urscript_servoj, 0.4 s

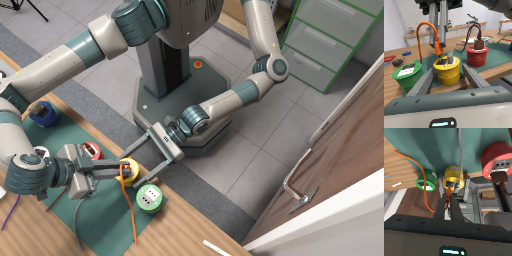R joints 121 107 -99 104 127 -96 -63, 362 -542 898, 22 64 -73, -94 33 1, 13. L joints 62 -21 -86 82 -124 23 6, 350 -530 814, -13 -96 -24, -99 14 0, 90. Torso joints 502. Camera 689 -588 1719, -31 30 -90, 69 72 0
servoj([2.1052, 1.8662, -1.7203, 1.8237, 2.2238, -1.6681, -1.0938]) # right
rq_move(230) # right
servoj([1.0848, -0.3666, -1.5067, 1.4398, -2.1618, 0.4064, 0.1060]) # left
rq_move(75) # left
set_torso([0.502])

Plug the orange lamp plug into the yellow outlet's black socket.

rq_move(254) # right
servoj([1.0844, -0.3667, -1.5069, 1.4389, -2.1616, 0.4073, 0.1060]) # left
rq_move(155) # left
